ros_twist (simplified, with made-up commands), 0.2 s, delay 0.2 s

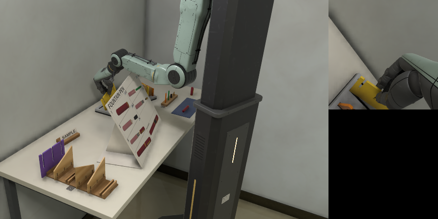R 596 59 114, 15 -36 -92, 90 44 -2, 0, tips 19 46 148, 31 64 150, 7 64 150, -14 52 67. Base. Camera -762 905 817, 66 -61 -45, -65 -75 6

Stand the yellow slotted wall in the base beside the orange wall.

twist: {linear: {x: 0.019, y: -0.046, z: -0.031}, angular: {x: 0.58, y: 0.28, z: -0.04}}
gripper: {position: 0.000}
thumb: {thumb_x: 0.000, thumb_y: 0.000, thumb_z: 0.000}
index: {index_x: 0.000, index_y: 0.000, index_z: 0.000}
middle: {middle_x: 0.000, middle_y: 0.000, middle_z: 0.000}
ring: {ring_x: 0.000, ring_y: 0.000, ring_z: 0.000}
cmd_vel: {linear: {x: 0.000, y: 0.000}, angular: {z: 0.00}}
